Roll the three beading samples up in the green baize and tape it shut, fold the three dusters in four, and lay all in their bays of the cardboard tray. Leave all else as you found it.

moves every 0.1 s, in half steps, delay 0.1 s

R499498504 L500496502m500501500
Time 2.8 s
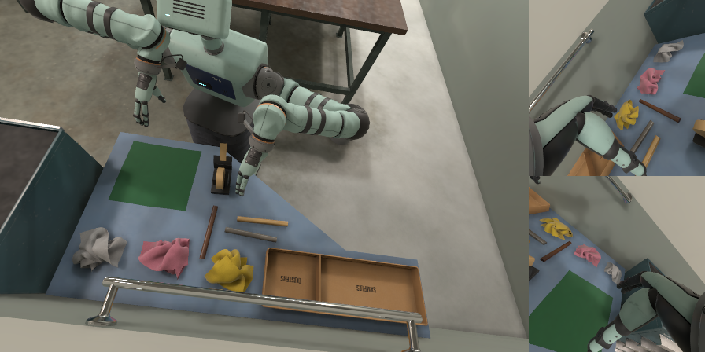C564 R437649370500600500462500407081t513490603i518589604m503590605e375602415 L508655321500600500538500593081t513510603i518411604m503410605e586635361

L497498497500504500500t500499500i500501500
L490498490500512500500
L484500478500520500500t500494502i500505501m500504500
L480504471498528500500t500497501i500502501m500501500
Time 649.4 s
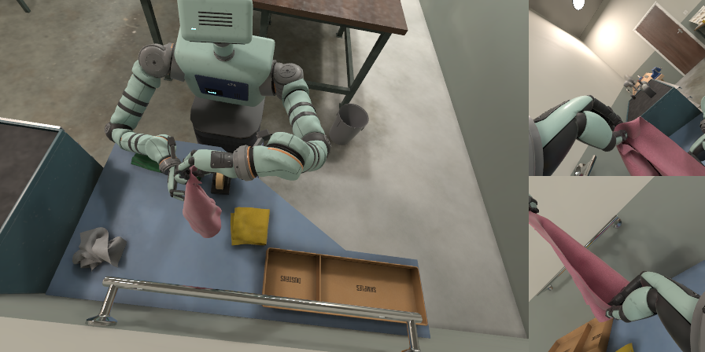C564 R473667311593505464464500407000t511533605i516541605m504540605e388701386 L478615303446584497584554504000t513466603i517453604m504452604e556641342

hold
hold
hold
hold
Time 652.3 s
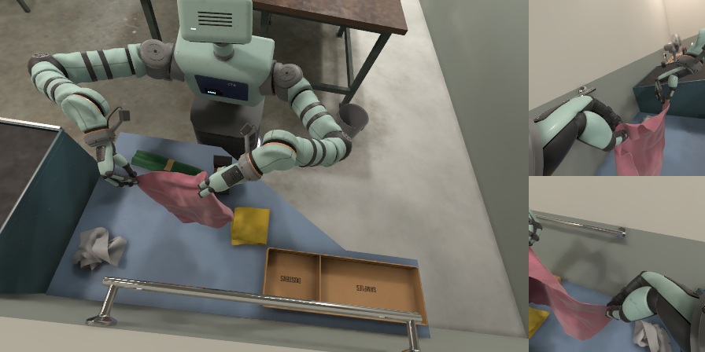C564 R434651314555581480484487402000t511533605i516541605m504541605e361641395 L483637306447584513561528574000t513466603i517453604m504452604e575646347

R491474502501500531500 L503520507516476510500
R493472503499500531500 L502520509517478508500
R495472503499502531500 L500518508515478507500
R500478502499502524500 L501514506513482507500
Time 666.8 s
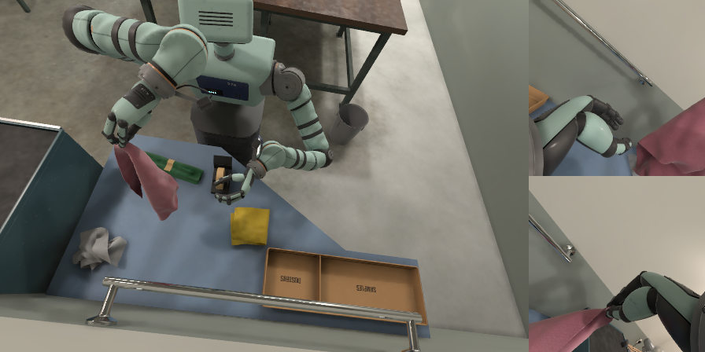C564 R448600311451583472457449425000t511533605i516540605m504541606e417594379 L488659313402507482482500598024t512479604i518442605m504442605e584697369

R492476500496522501500 L479478512500490500500
R492476500497522503500 L479476512500490500500
R492476500497522503500 L477478511500490502500
R492478500498522502500 L475476513500490502500
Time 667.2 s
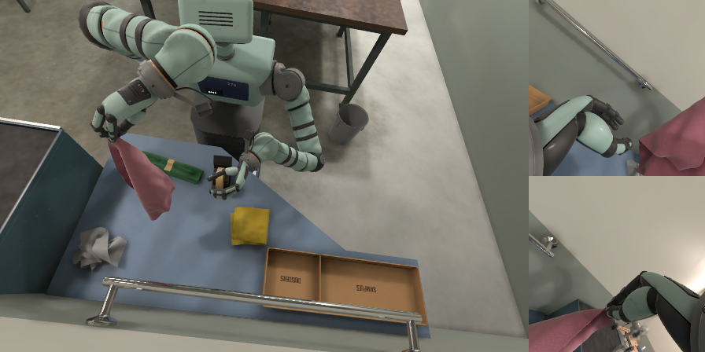C564 R446595310446582480445447435000t511533605i516540605m504541606e426591381 L484655314404507474474500597024t512479604i518442605m504442605e575699365

R489478502498522502500 L475476513500488500500
R489478502497522503500 L473476512498488500500
R489478502497522503500 L471476512498490500500e440508485
R489480502495520503500 L473478512500490500500e430516493
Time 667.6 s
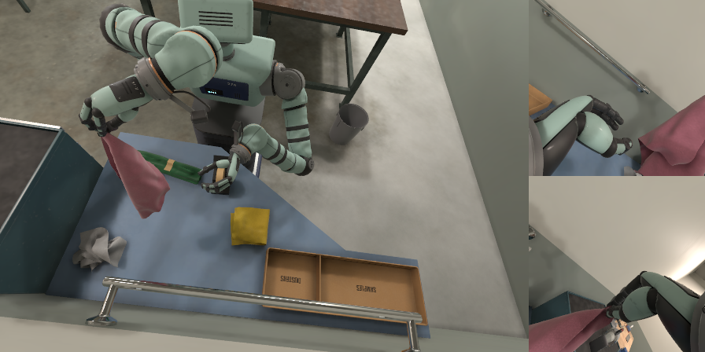C564 R444590310442581488436446446000t511533605i516540605m504541606e436592380 L478650316406506466466501594024t512479604i518442605m504442605e564701361

R491484502497516503500 L477482511500492500500e437516498
R493490503498512502500 L484486509500494502500e454512502
R497494503 L491490504e477506503
R499496506 L497494503
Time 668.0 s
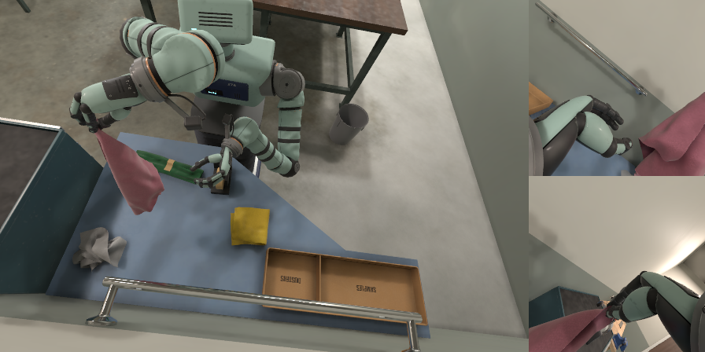C564 R443587309440580494430444455000t511533605i516540605m504541606e445596378 L474647318408505461461500592024t512479604i518442605m504442605e550704360

R499498506500500502500
hold
hold
hold
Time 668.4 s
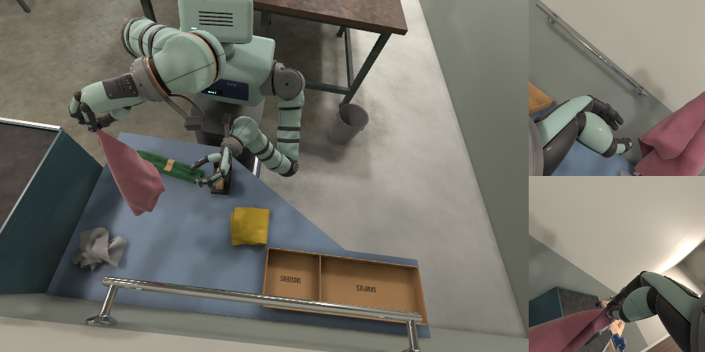C564 R443587309440579494431444455000t511533605i516540605m504541606e445596378 L474647318408505461461500592024t512479604i518442605m504442605e549704360

hold
R498500508
R498500510
hold
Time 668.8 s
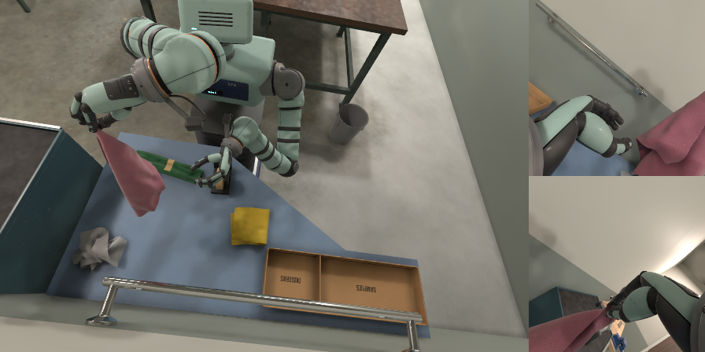C564 R443587309439579494431444455000t511533605i516540605m504541606e445596378 L474647318408505461461500592024t512479604i518442605m504442605e549704360

hold
hold
hold
R497500505
